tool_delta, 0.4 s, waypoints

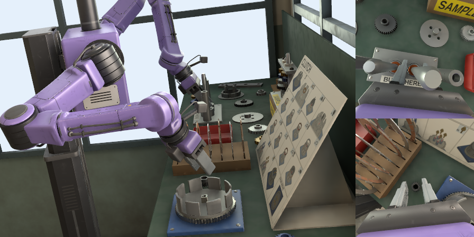R 3 470 1057, 41 85 34, 64 0 -77, 38. L 49 466 1599, 53 85 -5, -9 0 -100, 39. Base. Camera 1341, -4 30 95, 99 13 0

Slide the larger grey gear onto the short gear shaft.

R500500500 L510501484499500502499 B500500500
